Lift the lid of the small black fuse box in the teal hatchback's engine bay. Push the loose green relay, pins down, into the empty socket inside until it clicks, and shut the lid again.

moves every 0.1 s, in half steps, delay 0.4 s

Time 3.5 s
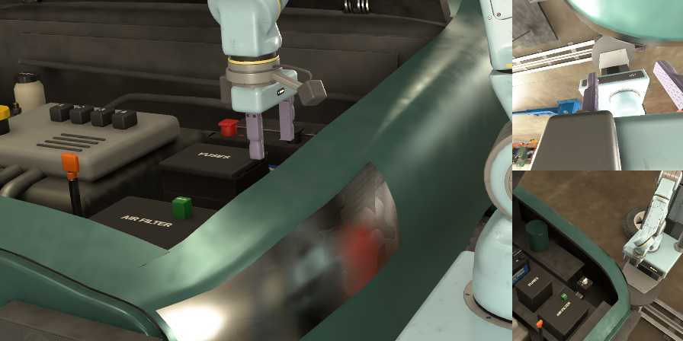C519 R498585510499600501549500587072e560485491

hold
B500496500
B500487500
B500474500
B500461500
B500451500
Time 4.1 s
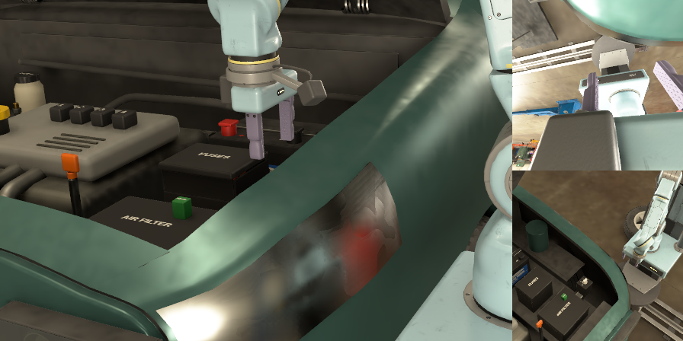C519 R498585511499600501549500587072e560485491

B500443500
B500440500
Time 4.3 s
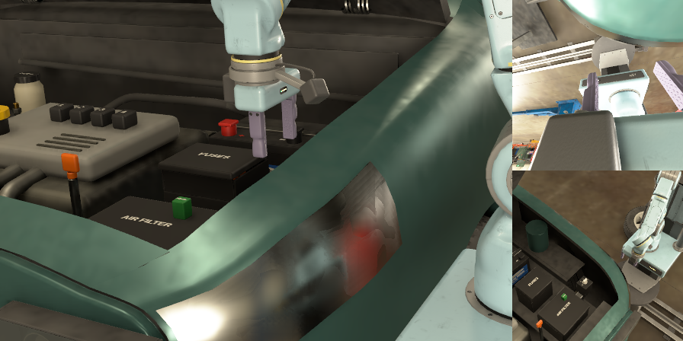C519 R500585514499600501549500587072e563485496

B500440500
B500444499
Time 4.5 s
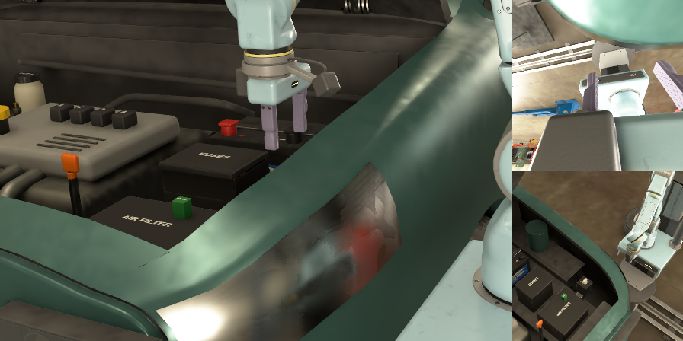C519 R507585526499600501549500587072e568485505

B500448499
B500457500
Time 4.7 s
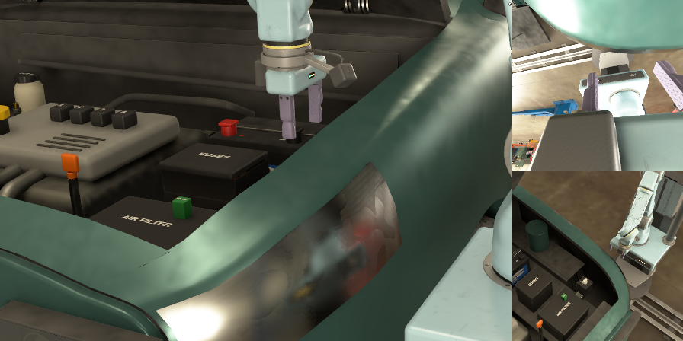C519 R512585535499600501549500587072e575485516

B500467500
B500483500
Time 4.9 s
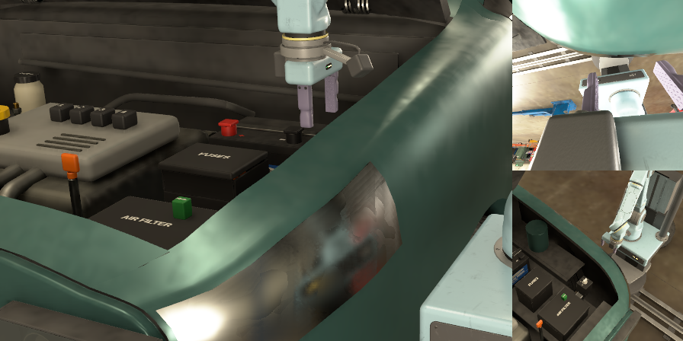C519 R518585546499600501549500587072e581485527

hold
hold
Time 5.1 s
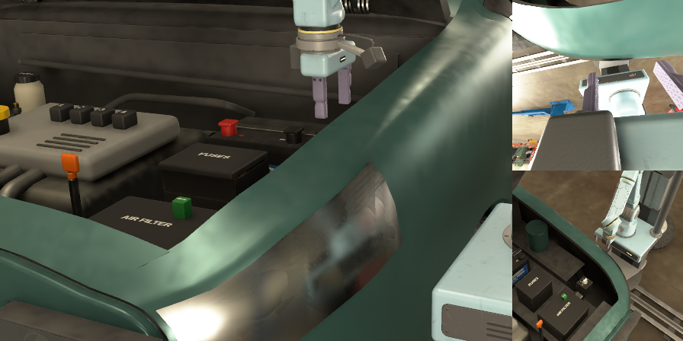C519 R524585557499600500549500587072e586485536

hold
hold
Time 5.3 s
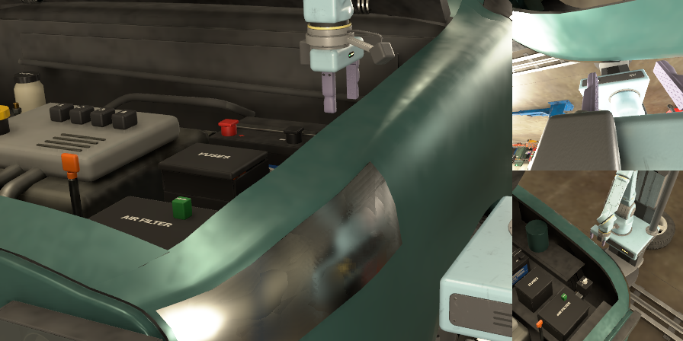C519 R526585560499600500549500587072e588485540

hold
hold
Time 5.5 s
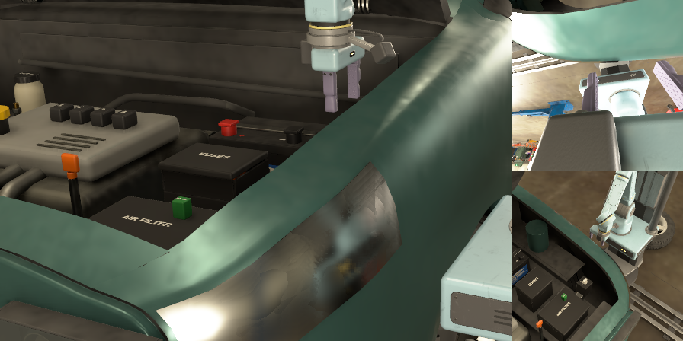C519 R525585559499600501549500587072e588485540

R485494517505500496500
R467488536510500494500
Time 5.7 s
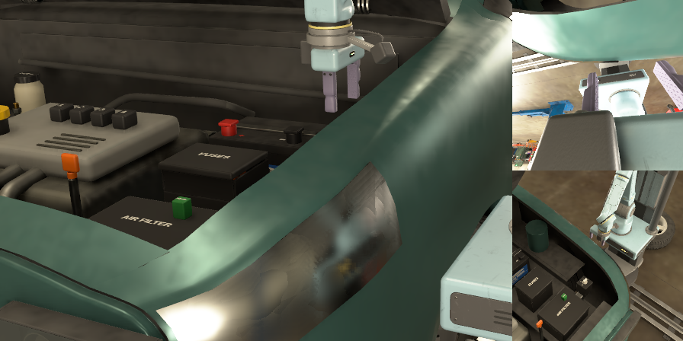C519 R525585559499600501549500587072e588485540

R447486554517500491500
R438486565522500487500
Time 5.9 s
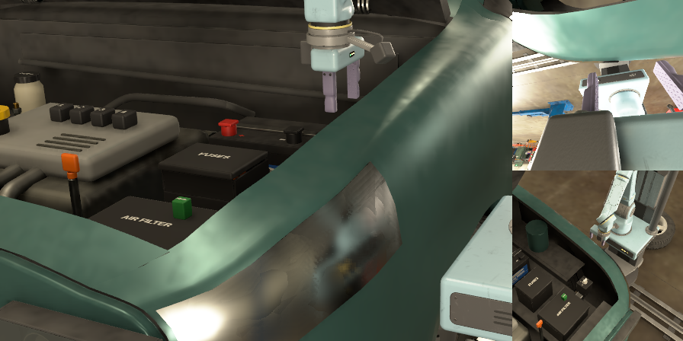C519 R525585559499600501549500587072e588485540

R431496573525500485500
R430506575528500484500
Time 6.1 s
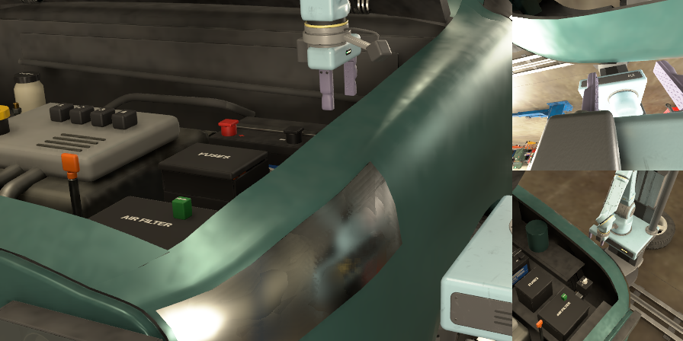C519 R522584563502600504549496587072e585485541

R430518575530500485500
R433532574530498485500
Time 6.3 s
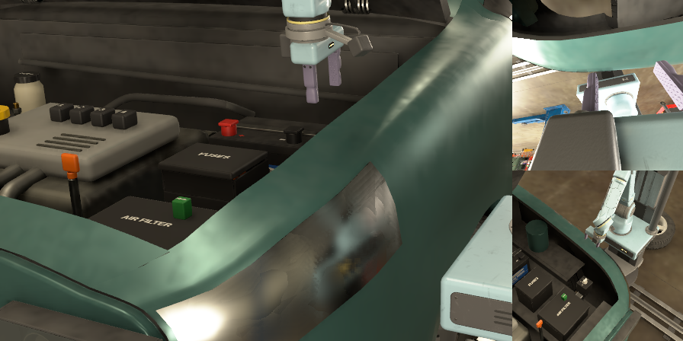C519 R513582572508599514549484586072e578487543

R437546570531498483500
R442554563528500484500
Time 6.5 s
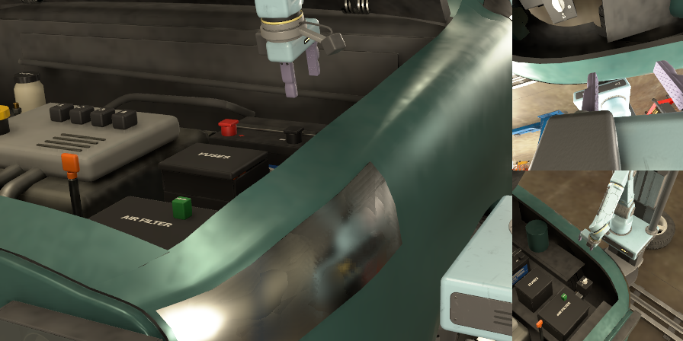C519 R508582578512597522548475584072e568491546

R446564559528500484500
R451572555528500484500
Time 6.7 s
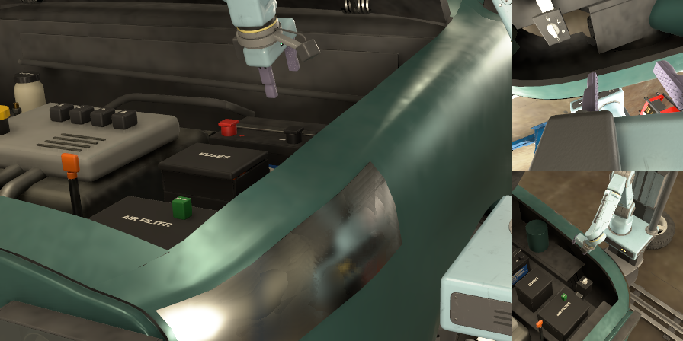C519 R498587588519592535545460580072e558497548

R455580548527500486500
R462582545526500488500
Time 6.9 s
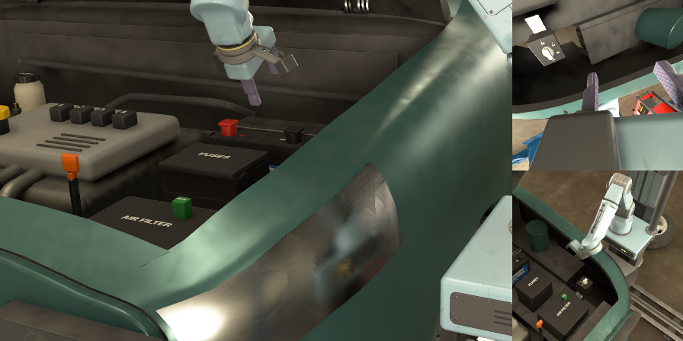C519 R494591593523588542543452576072e547504549

R468580539523498488500
R472576532521498489500
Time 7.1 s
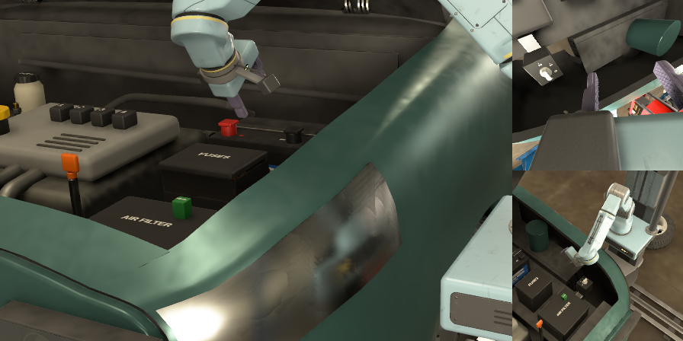C519 R488599599529581551539442571072e537512549

R479558523514500492500
R486538515510500494500
